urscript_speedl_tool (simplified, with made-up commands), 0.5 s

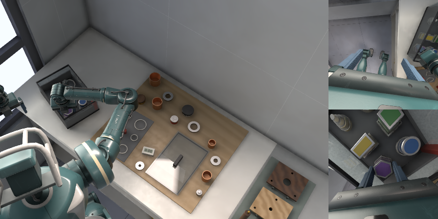R -418 1539 890, -2 99 14, 99 0 15, 50. L -600 1358 751, 0 100 0, 81 0 58, 110. Base. Camera 2386, 2 86 51, 100 -3 0

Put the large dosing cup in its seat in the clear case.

right: speedl(in_tool([0.027, 0.022, -0.130, 0.00, 0.00, 0.00]), a=5)
right: rq_move(139)
left: speedl(in_tool([0.000, 0.000, 0.000, 0.00, 0.00, 0.00]), a=5)
left: rq_move(0)
set_base([0.000, 0.000, 0.000])
